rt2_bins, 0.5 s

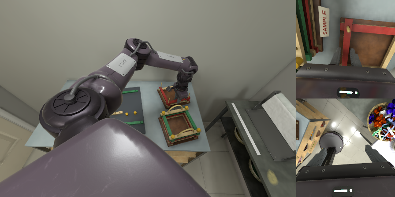R 380 -343 414, 0 0 -100, 0 -100 0, 110. L 569 305 53, 0 0 -100, 40 92 0, 26. Base. Head 50 52. Camera 104 57 695, 39 47 -79, 77 -64 0

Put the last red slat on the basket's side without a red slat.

0 128 128 128 128 128 128 0 110 146 184 128 128 126 196 128 128 128 128 128
